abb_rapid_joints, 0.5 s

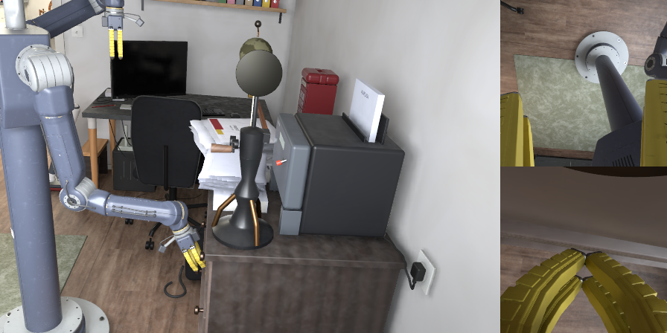R joints 6 -5 45 89 151 74 146, 427 -543 139, 31 -33 -89, -54 -83 12, 0. L joints 112 17 -75 119 -101 120 -137, 365 6 818, 0 0 -100, -39 -92 0, 110. Camera -368 -1643 1133, 62 68 -39, 76 -64 9
T_ROB_R: MoveAbsJ [5.9,-4.8,45.4,89.3,150.6,74.4,145.6], vmax, fine, tool0;
T_ROB_R: g_MoveTo 0.0;
T_ROB_L: MoveAbsJ [112.4,17.1,-74.7,119.1,-101.5,120.4,-137.4], vmax, fine, tool0;
T_ROB_L: g_MoveTo 110.1;

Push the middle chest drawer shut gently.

T_ROB_R: MoveAbsJ [9.1,-3.1,46.5,85.2,150.5,73.1,144.6], vmax, fine, tool0;
T_ROB_L: MoveAbsJ [112.4,17.0,-74.8,118.8,-101.5,120.4,-137.5], vmax, fine, tool0;
